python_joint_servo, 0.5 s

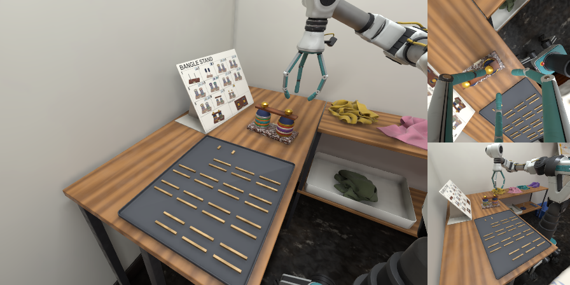R joints 52 83 -23 116 -85 111 101, 386 -388 203, 1 0 -100, -34 94 0, 69, tips 0 -41 199, 36 21 200, -35 20 199. Torso joints 257. Camera 270 389 485, 42 -71 -56, -85 -52 1
arm.servo_j([0.903, 1.456, -0.409, 2.033, -1.483, 1.938, 1.766])
arm.gripper.move(0.069)
arm.move_thumb(0.000, -0.041, 0.199)
arm.move_index(0.036, 0.021, 0.200)
arm.move_middle(-0.035, 0.020, 0.199)
torso.move(0.257)

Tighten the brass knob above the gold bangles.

arm.servo_j([0.976, 1.413, -0.384, 2.101, -1.418, 2.033, 1.881])
arm.gripper.move(0.070)
arm.move_thumb(0.000, -0.042, 0.199)
